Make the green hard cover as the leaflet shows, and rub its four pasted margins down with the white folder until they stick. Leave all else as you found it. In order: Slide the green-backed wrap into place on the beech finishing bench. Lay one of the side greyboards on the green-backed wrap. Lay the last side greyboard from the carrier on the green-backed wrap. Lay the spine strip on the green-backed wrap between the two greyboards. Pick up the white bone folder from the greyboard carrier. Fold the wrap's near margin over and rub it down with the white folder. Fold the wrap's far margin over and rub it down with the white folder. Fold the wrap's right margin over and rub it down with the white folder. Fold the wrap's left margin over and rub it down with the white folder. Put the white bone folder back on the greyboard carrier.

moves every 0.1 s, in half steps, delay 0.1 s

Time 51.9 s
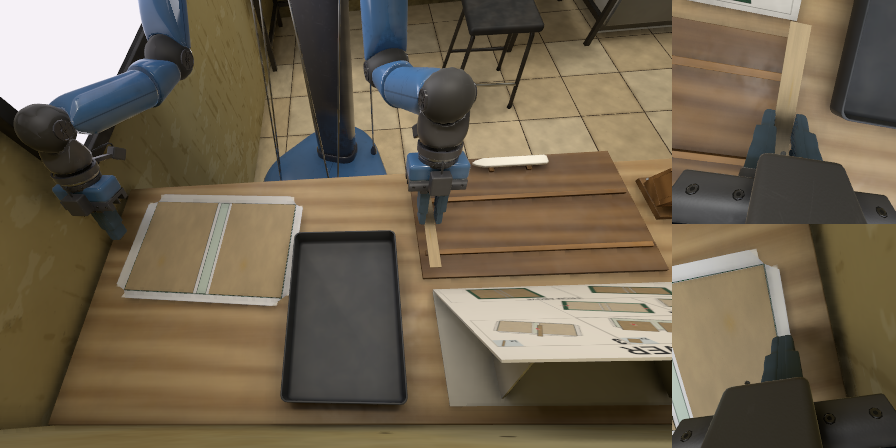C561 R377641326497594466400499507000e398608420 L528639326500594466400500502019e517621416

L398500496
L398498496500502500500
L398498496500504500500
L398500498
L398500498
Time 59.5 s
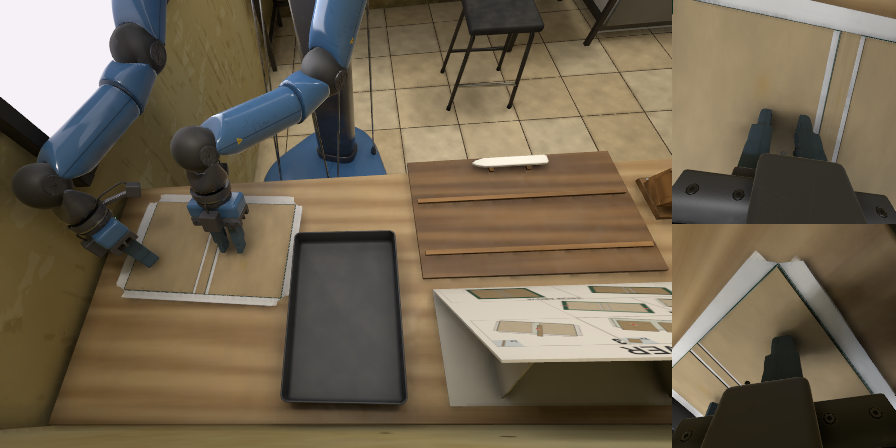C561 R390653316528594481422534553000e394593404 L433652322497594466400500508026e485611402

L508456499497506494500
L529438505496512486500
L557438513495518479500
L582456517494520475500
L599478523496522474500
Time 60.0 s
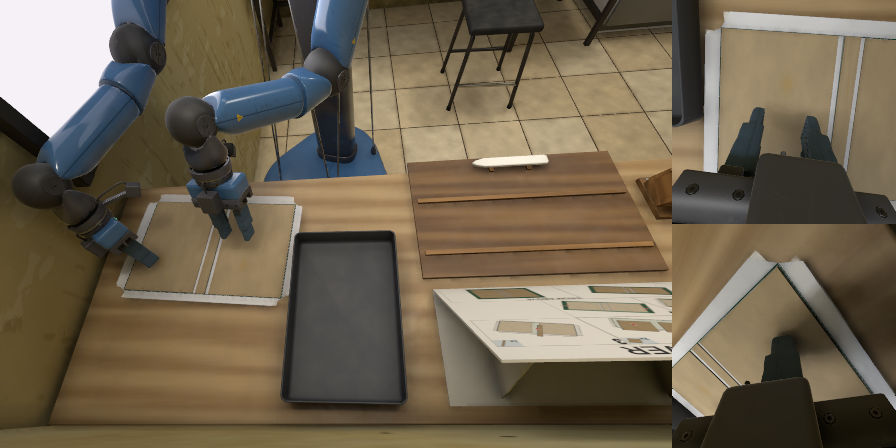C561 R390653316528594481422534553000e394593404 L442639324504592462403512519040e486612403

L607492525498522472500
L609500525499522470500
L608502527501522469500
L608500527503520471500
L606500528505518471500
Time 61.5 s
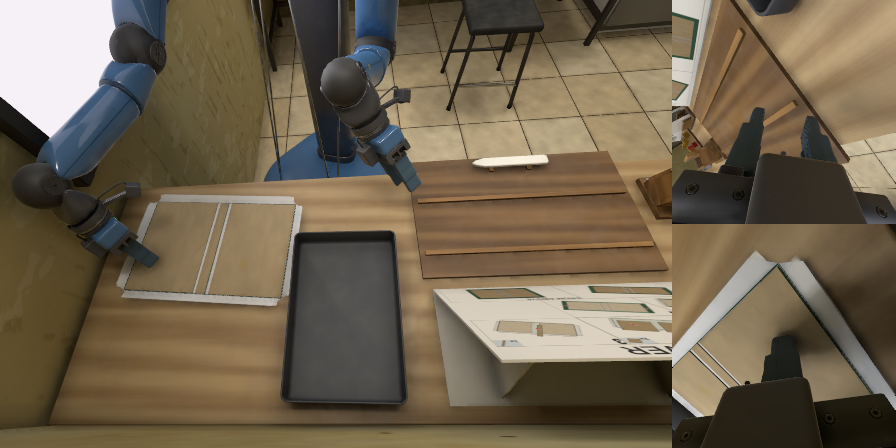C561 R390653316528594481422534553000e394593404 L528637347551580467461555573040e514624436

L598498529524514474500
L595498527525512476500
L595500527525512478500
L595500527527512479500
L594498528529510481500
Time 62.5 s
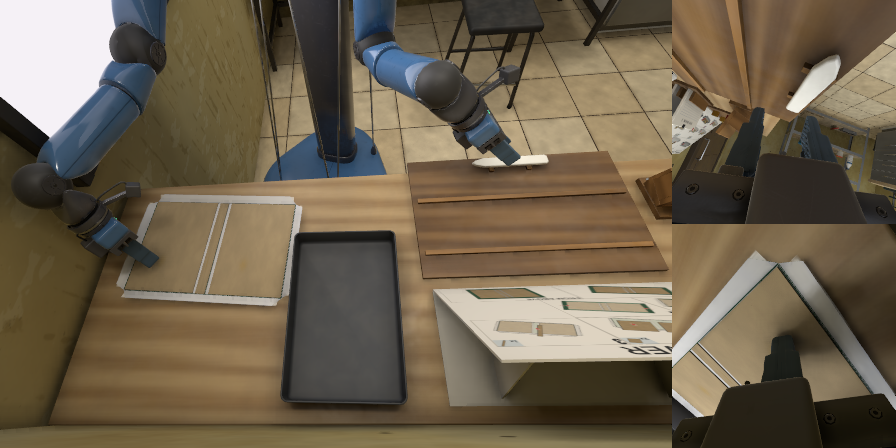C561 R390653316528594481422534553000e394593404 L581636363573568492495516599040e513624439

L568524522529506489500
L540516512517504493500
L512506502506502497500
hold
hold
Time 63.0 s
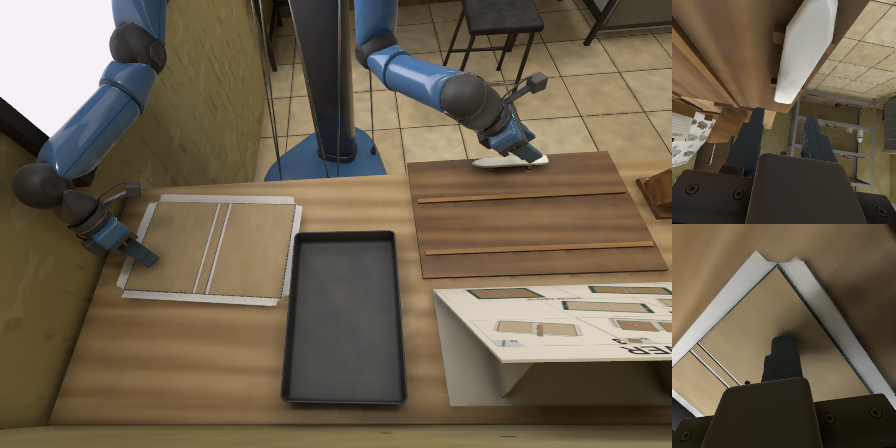C561 R390653316528594481422534553000e394593404 L592640367577564500500500600040e514624436

L500500500
hold
L500508498
L499526496
L499534496
L500528498
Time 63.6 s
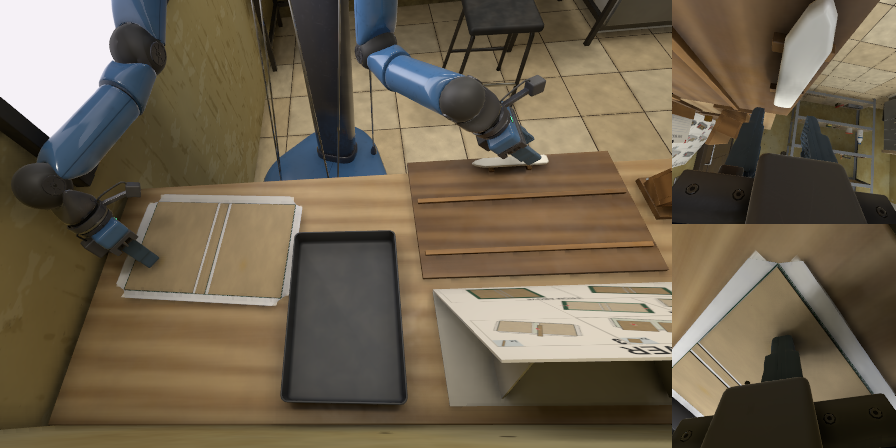C561 R390653316528594481422534553000e394593404 L593644367577564500500500600040e514624437

L500522498
L500520498
L500514498
L498506500
hold
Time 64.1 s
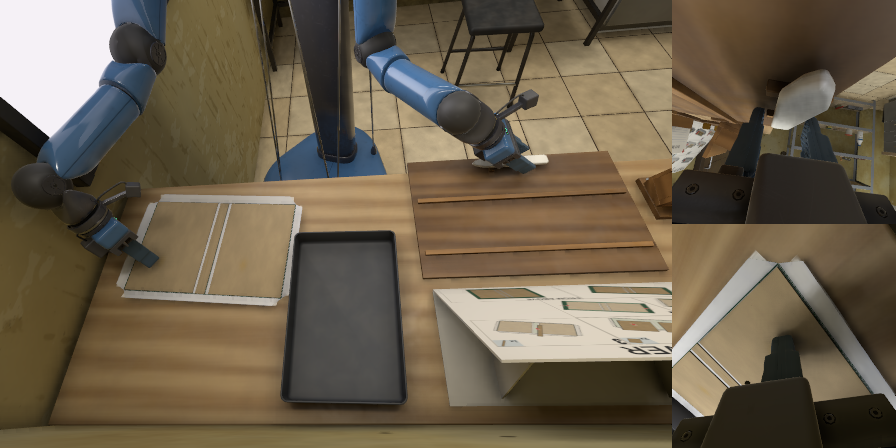C561 R390653316528594481422534553000e394593404 L593649367577564500500500600040e514624438

hold
L500500498
hold
hold
L499500496
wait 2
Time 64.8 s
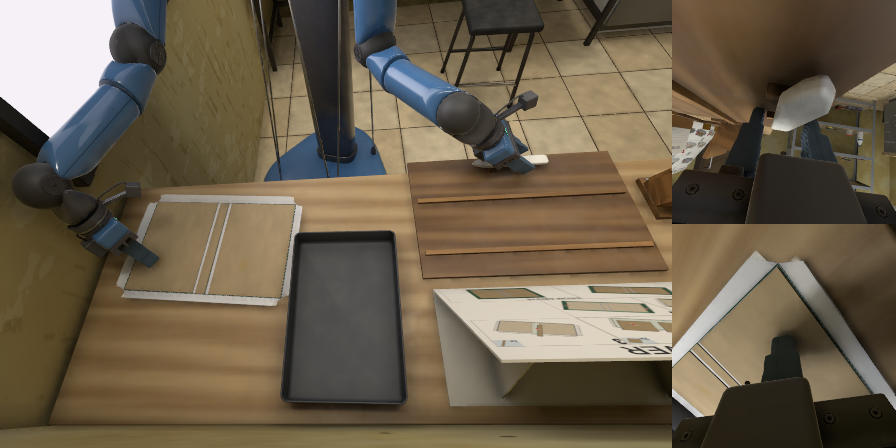C561 R390653316528594481422534553000e394593404 L593649367577564500500500600040e514624438

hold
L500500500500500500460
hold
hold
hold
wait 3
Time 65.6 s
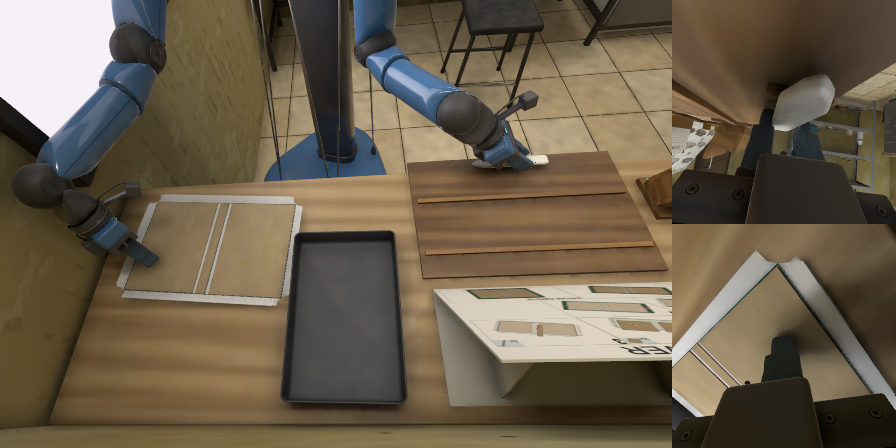C561 R390653316528594481422534553000e394593404 L593649367577564500500500600023e514624438

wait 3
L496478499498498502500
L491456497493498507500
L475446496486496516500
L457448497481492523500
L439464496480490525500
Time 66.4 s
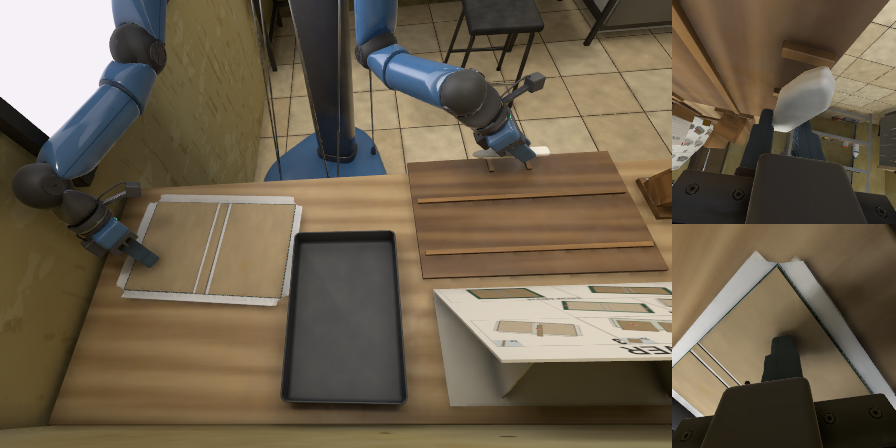C561 R390653316528594481422534553000e394593404 L587639366569572496496510599024e514624436

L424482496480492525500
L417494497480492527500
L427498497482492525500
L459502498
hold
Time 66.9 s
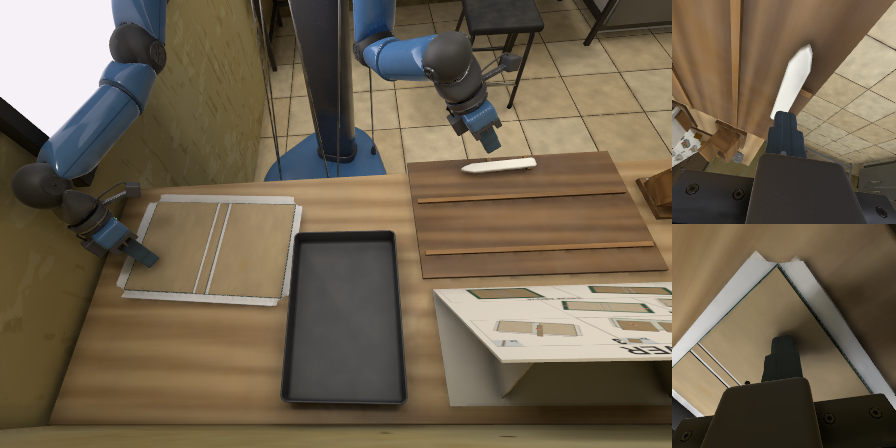C561 R390653316528594481422534553000e394593404 L569636366554583487486524596000e513624440

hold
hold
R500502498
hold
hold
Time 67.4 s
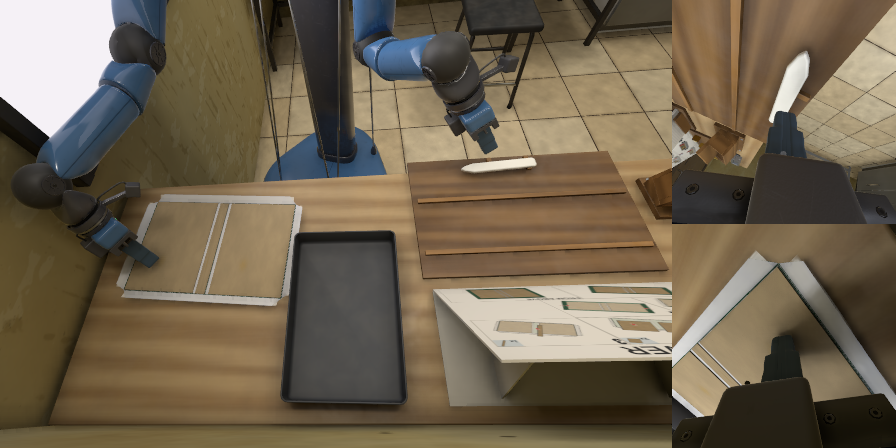C561 R390653316528594481422534553000e394593404 L569636366554583487486524596000e513624440

R500502500
hold
L510502498505502493540
L530506499515502481500
L544510497521504476500
L548512496522504474500
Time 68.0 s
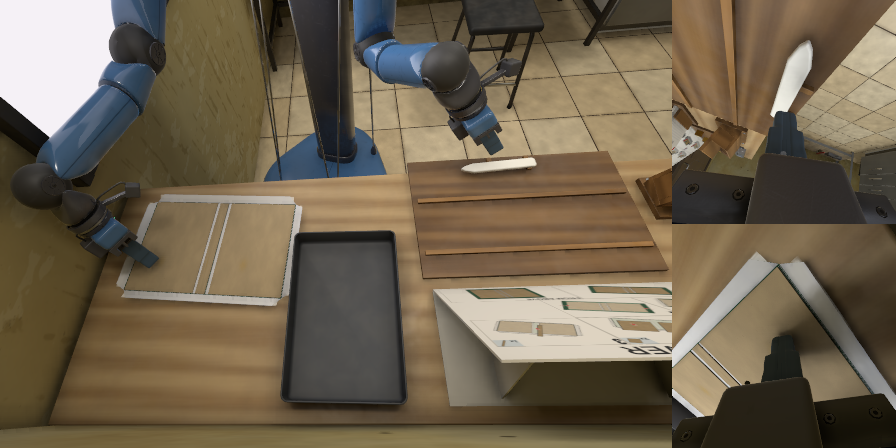C561 R390653316528594481422534553000e394593404 L574637365561579493489517598004e514624439

L550512498524504472500
L548510496524504472500
L536508496517504479500
L516502499509502491500
L502500500502500498500
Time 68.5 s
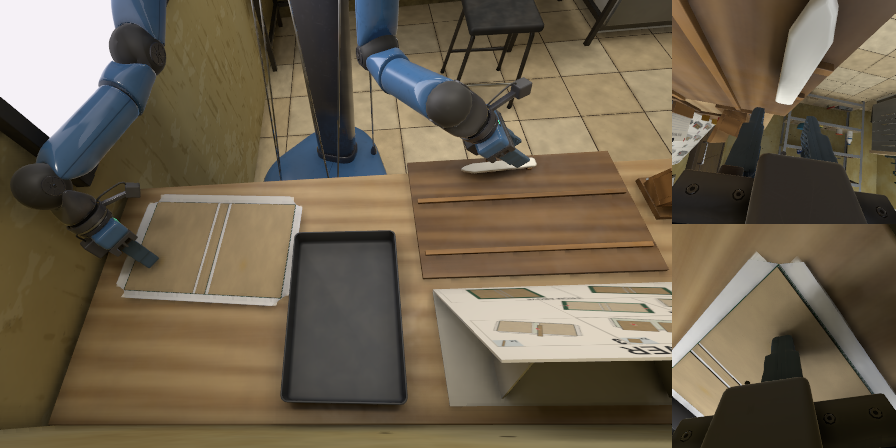C561 R390653316528594481422534553000e394593404 L586640365576564504494500600040e515624435

hold
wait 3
L500500502
hold
L500500502
hold
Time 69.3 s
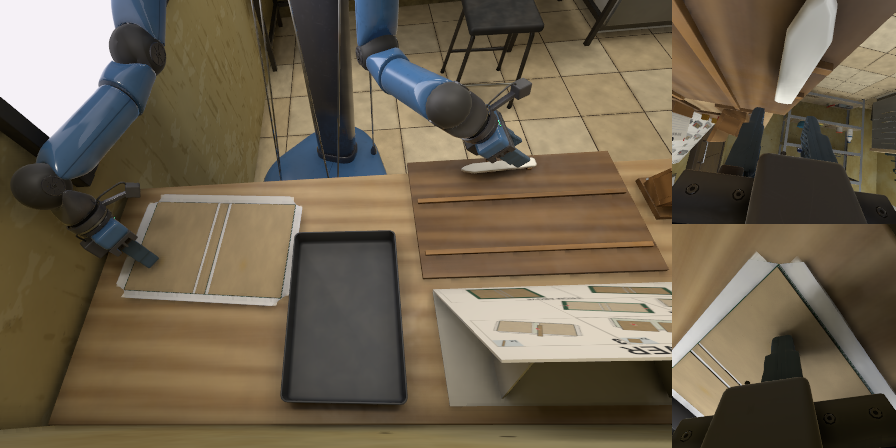C561 R390653316528594481422534553000e394593404 L585640365576564504494500600040e515624435

hold
L502516498
L502534498
L502534500
L502524500
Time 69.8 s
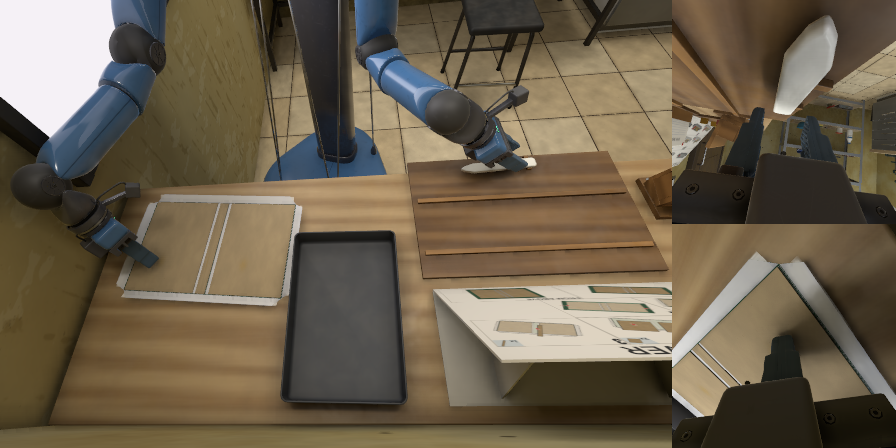C561 R390653316528594481422534553000e394593404 L586646365577564504494500600040e515624436

L500520500
L498518500
hold
L500502500
hold
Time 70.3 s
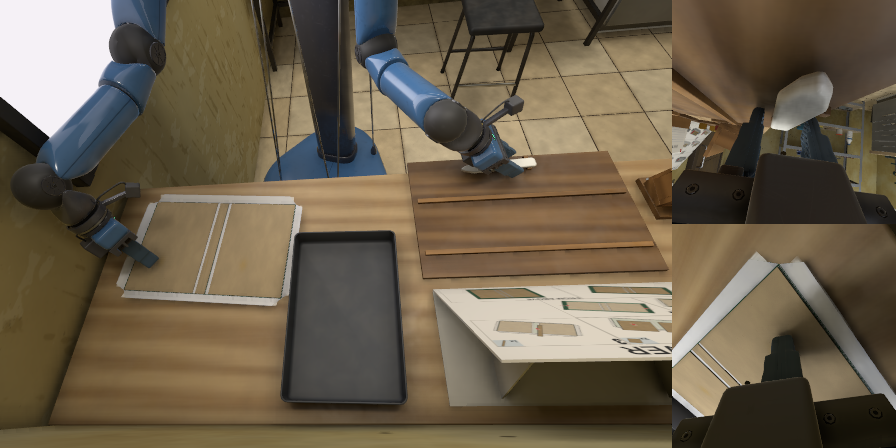C561 R390653316528594481422534553000e394593404 L586649365577564504494500600040e514624436

hold
L500500500500500500460
hold
hold
hold
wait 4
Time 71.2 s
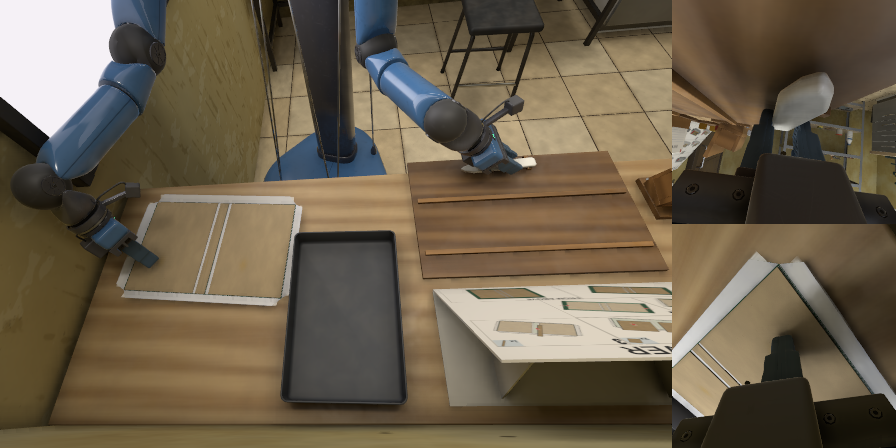C561 R390653316528594481422534553000e394593404 L586649365576564504494500600023e514624437

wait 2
L498476498496500501500
L491452497488500500500
L473442496478502501500
L453444495470504503500
L434460494464504506500
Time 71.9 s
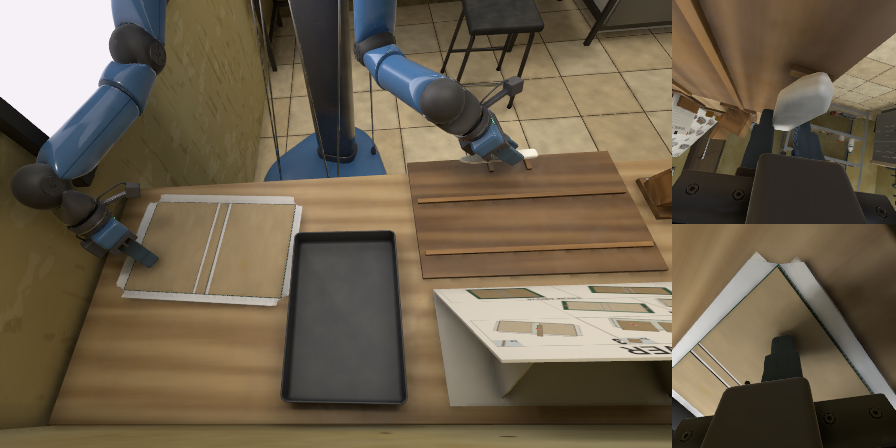C561 R390653316528594481422534553000e394593404 L580638364576565493496516599023e513624441

L422480494465504508500
L416492493465504510500
L414498493466502514500
L412500496468502515500
L412500496468504517500
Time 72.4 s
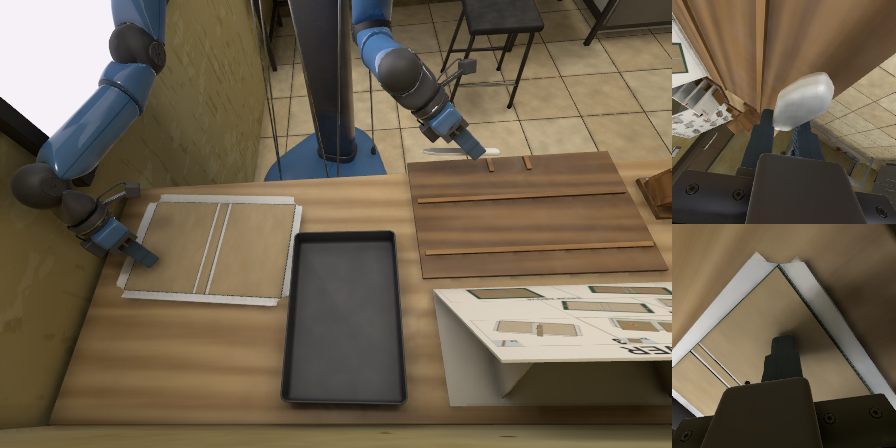C561 R390653316528594481422534553000e394593404 L559635363569566471495544590023e512622453

L412502496469504519500
L412502494469504521500
L412502494471504523500
L412502496474502524500
L410502496474502526500
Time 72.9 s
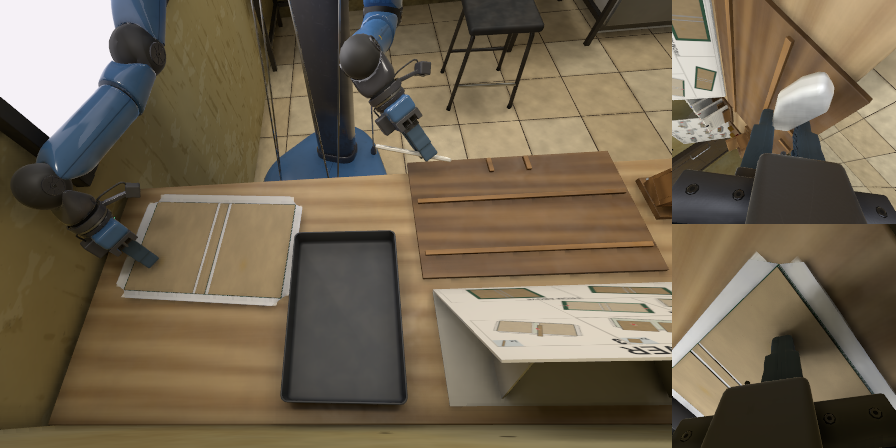C561 R390653316528594481422534553000e394593404 L533635362554566448486568572023e522619465

L410502496476504528500
L410502496478504528500
L410502496478502530500
L411502498481502531500
L411502498483504533500
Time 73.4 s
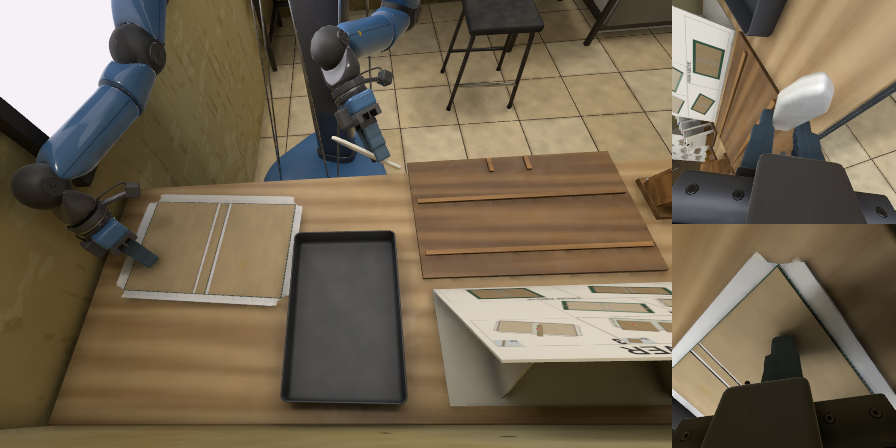C561 R390653316528594481422534553000e394593404 L511635361537566434469575558023e531618464

L408500496485504535500
L408500496485504535500
L409502498488504536500
L411502500492504536500
L411500500493504535500
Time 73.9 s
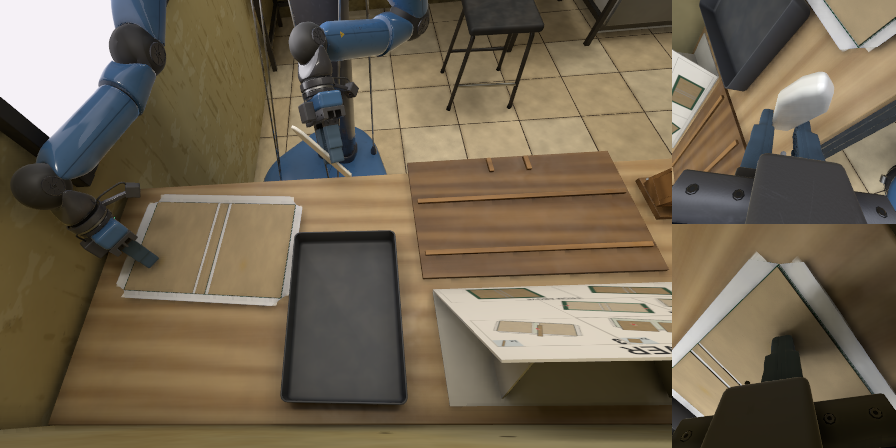C561 R390653316528594481422534553000e394593404 L484635361511564424445568549023e535619455

L409500500496504537500
L409500500498504537500
L411500500498504537500
L411500500502504536500
L411500502504504538500
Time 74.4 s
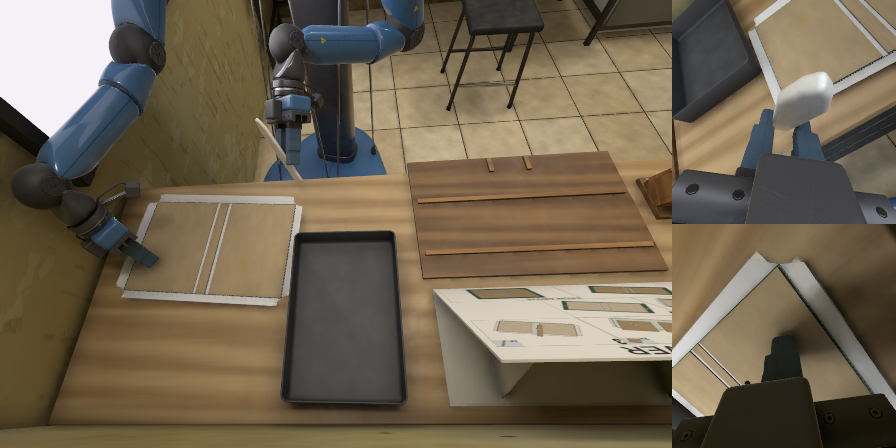C561 R390653316528594481422534553000e394593404 L462634361490562422428549549023e532621449

L413500502506504538500
L413502504508504535500
L413504504508504535500
L415508503510504535500
L422516504514504534500
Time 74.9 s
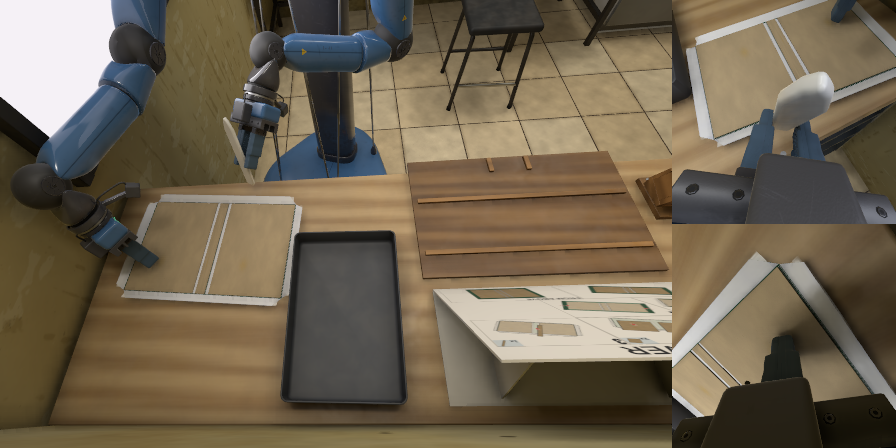C561 R390653316528594481422534553000e394593404 L435635362464559428417516554023e523623442

L432524503513506530500
L458518501507504519500
hold
hold
hold
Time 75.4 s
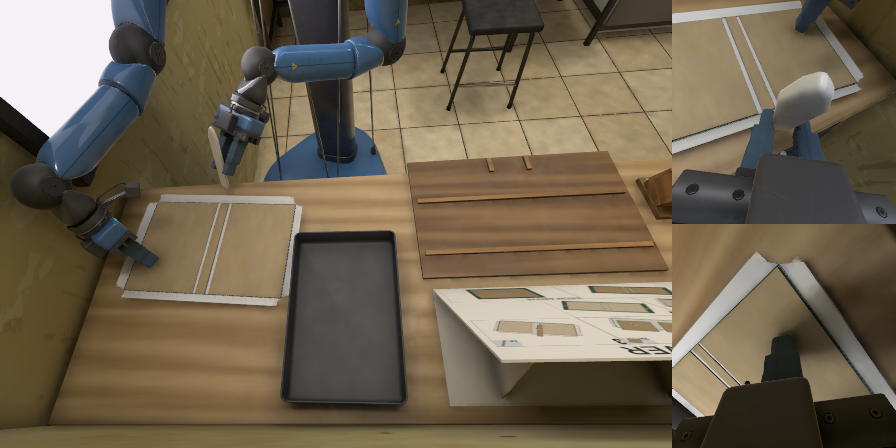C561 R390653316528594481422534553000e394593404 L426639362454557432417500556023e520623441

L500510500
L500520500
L500520500
L502514498
L501508494
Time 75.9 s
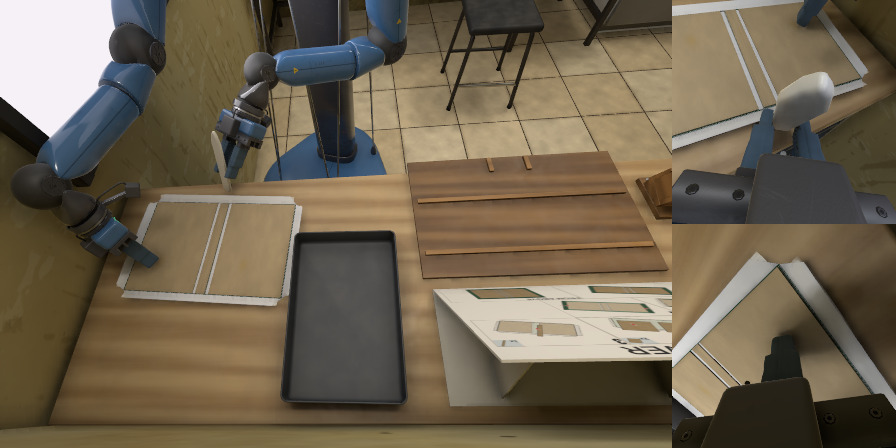C561 R390653316528594481422534553000e394593404 L426643362454557432417500556023e521623441

L498502490
L498500490
L500500490
L500498490
L499494492
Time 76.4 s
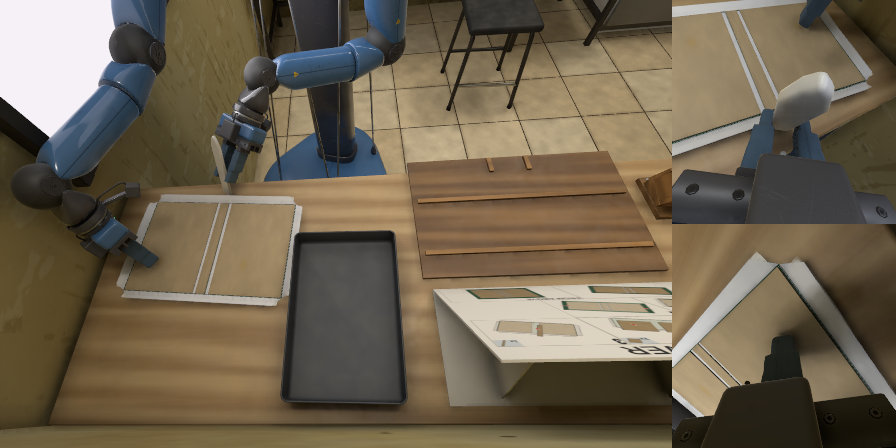C561 R390653316528594481422534553000e394593404 L426643360454557432417500556023e520623441

L498490490
L498490488
L498490486
L499492484
L499494484
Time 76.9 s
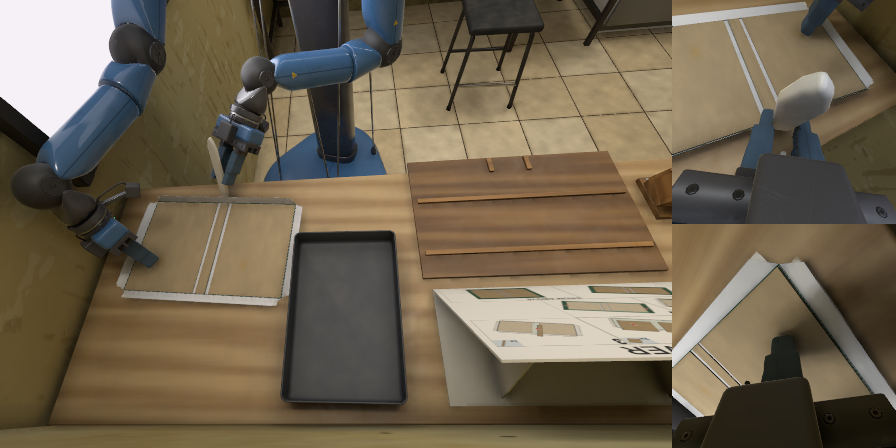C561 R390653316528594481422534553000e394593404 L425640356454557432417500556023e518624439

L497498484
L497500484
L500504486
L500506490
L499508494
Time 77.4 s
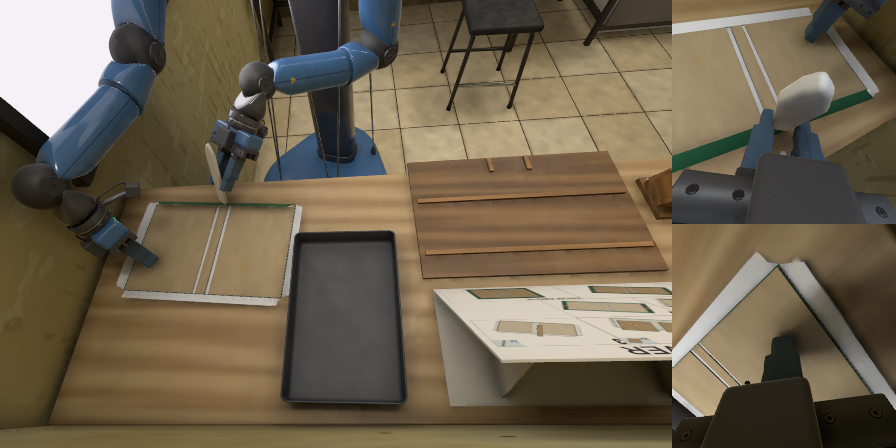C561 R390653316528594481422534553000e394593404 L425641353454557432417500556023e516624438

L499510496
L499512496
L500512498
L508512499
L538512498502496498500
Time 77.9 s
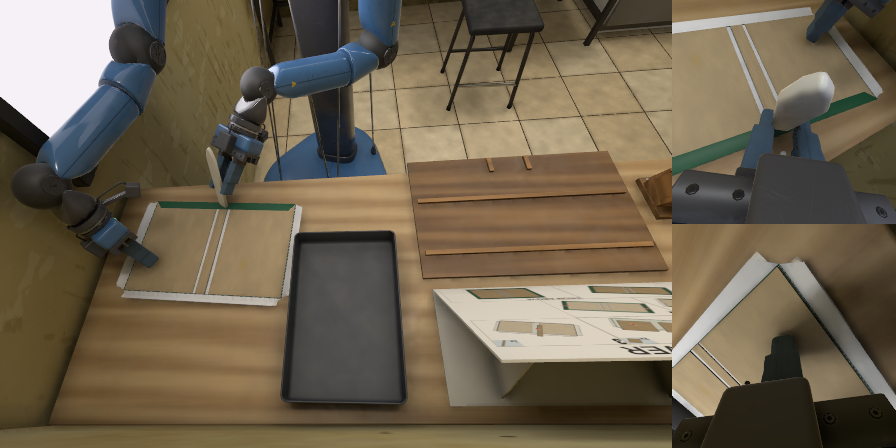C561 R390653316528594481422534553000e394593404 L425642352453556432418500557023e516624438

L574512494503490495500
L590512494504488497500
L594512493504486497500
L592512493503486495500
L592512493505486495500
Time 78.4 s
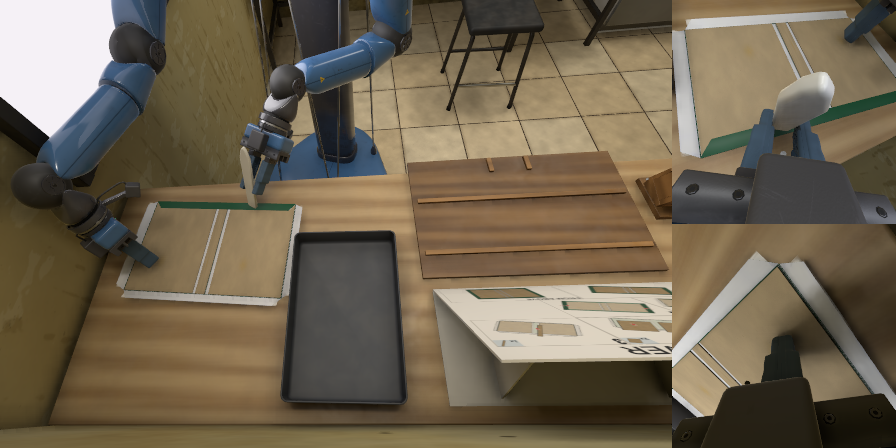C561 R390653316528594481422534553000e394593404 L445642350458555428413499549023e524622447

L592512493505486495500
L580512495503488495500
L518512499503498495500
L450512504503506495500
L416512505504510497500
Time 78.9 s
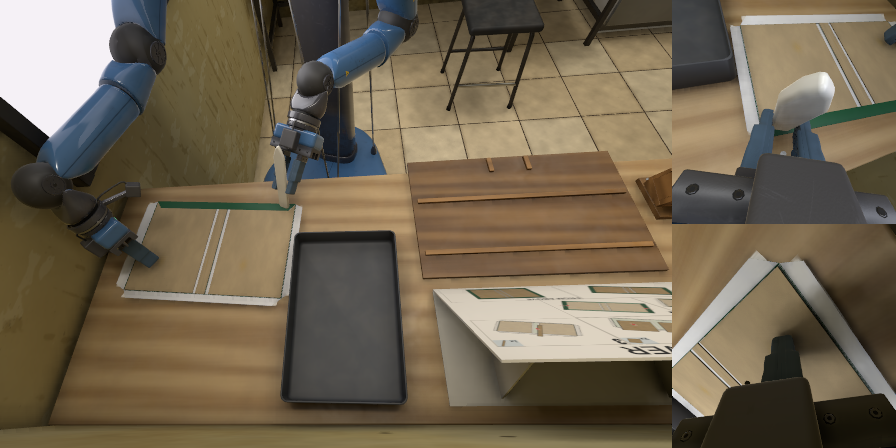C561 R390653316528594481422534553000e394593404 L458642350464556425410501543023e529620456

L408512507506512499500
L408512509506514499500
L410512508504514499500
L410512508504512499500
L410512508504512499500
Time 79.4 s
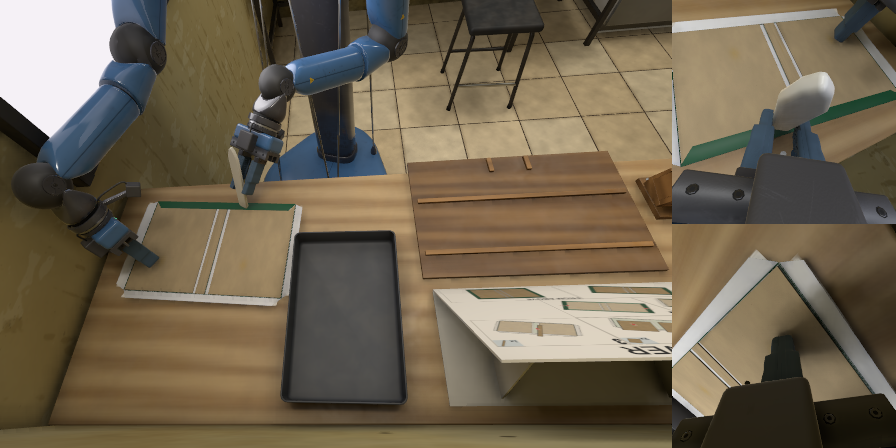C561 R390653316528594481422534553000e394593404 L432642351456556430415501553023e519623441

L410512506504514499500
L408512507504514499500
L408512509504512497500
L410512508504512497500
L410512508506514499500
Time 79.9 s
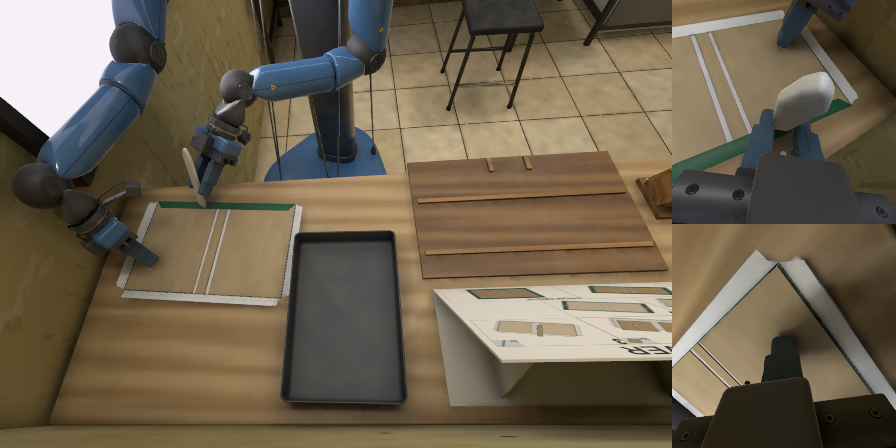C561 R390653316528594481422534553000e394593404 L410642353450556434421501561023e508623433

L410512508504514499500
L408512509504512497500
L422512508504512497500
L484512503504504499500
L552512498504494499500
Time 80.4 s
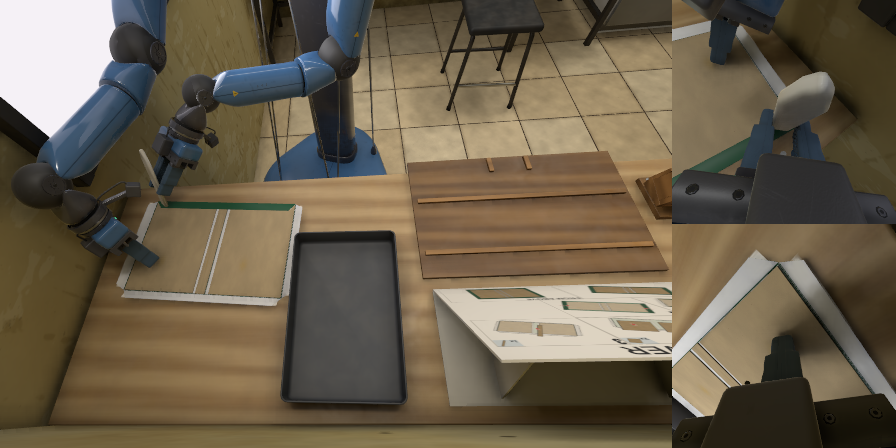C561 R390653316528594481422534553000e394593404 L389642354443556440427500569023e492620426

L588512494504490497500
L594512493503488495500
L592512493503486495500
L590512494501486496500
L590512492501488496500
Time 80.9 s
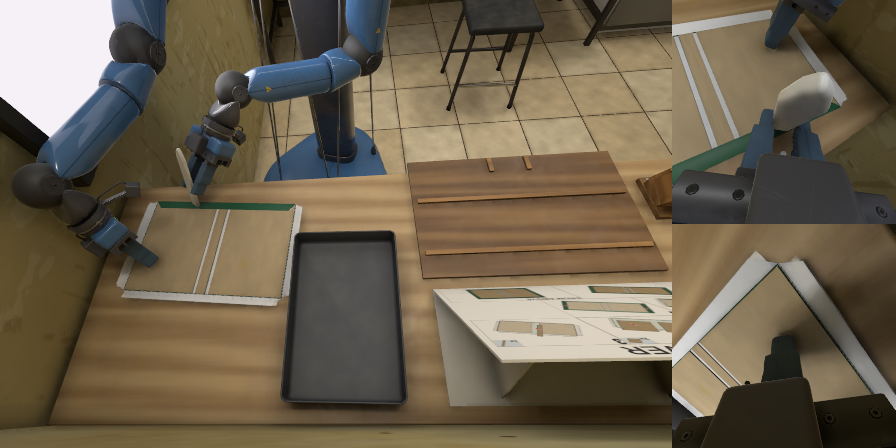C561 R390653316528594481422534553000e394593404 L413642353449555434421499561023e509623434

L586512492503488495500
L556512495
L522512499
hold
hold
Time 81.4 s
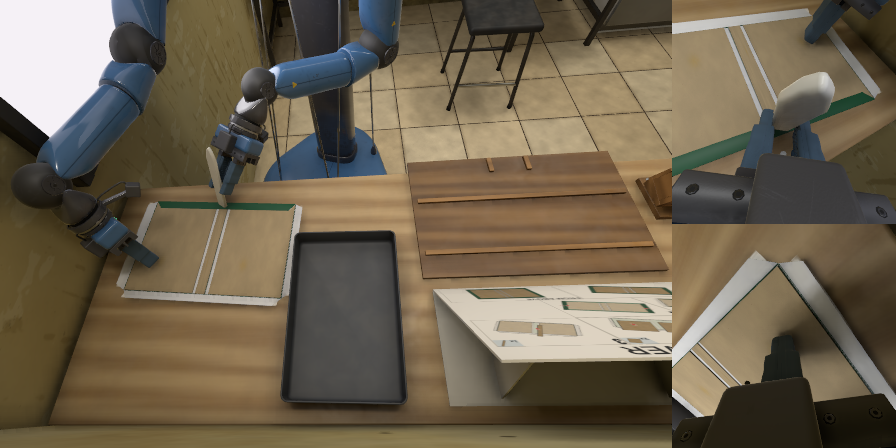C561 R390653316528594481422534553000e394593404 L424642352452556432418499557023e516624438

L504492497505498495500
L503470491507496495500
L497452466511494494500
L492454438515492492500
L489470417518490489500
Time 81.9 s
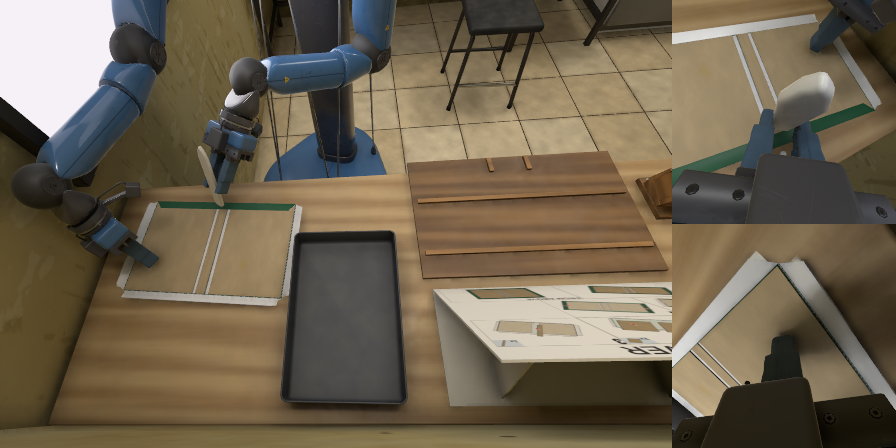C561 R390653316528594481422534553000e394593404 L425635347457562434416499554023e511624435

L489488407518488489500
L489498403519490491500
R500500500 L489502403519490491500
R500494500 L491502402519490491500
R504484501498500498500 L489502405519490491500
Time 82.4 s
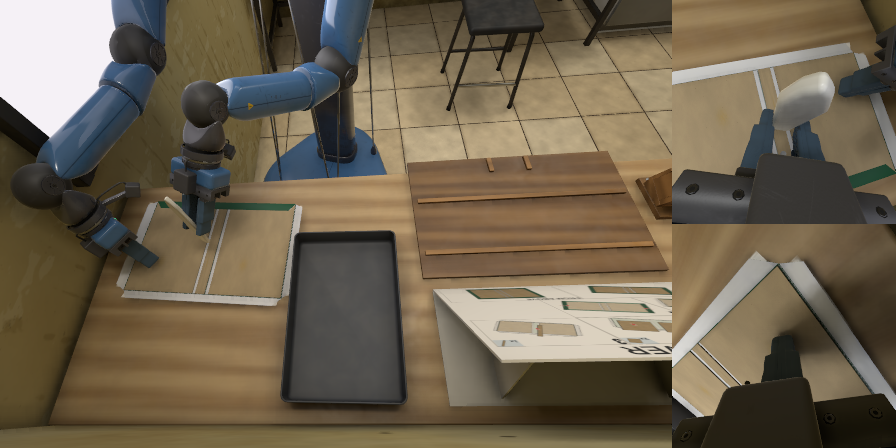C561 R390653316528594481422534553000e394593404 L421633318471578445410498544023e488614407

R522474511493506493500 L489502405519488491500
R544472523488512490500 L489502407517488489500
R560482535484516486500 L490508414517490491500
R567492538481516485500 L491514420515492494500
R569500540481518483500 L493516440511494494500
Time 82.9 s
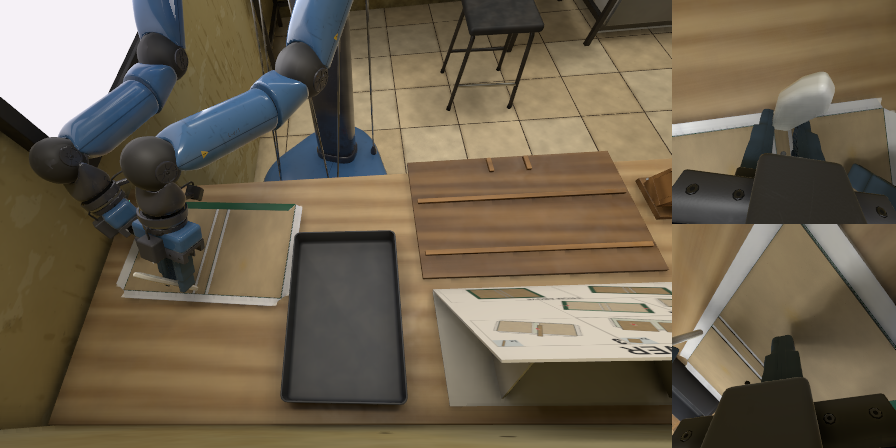C561 R400648321533589469431545556000e398604415 L418636295482588456407499536023e477598386

R573502541479518481500 L496518462507496495500
R578502542478518479500 L497514484
R578500544478520479500 L497504496
R576500545479520481500
R574500543479520481500
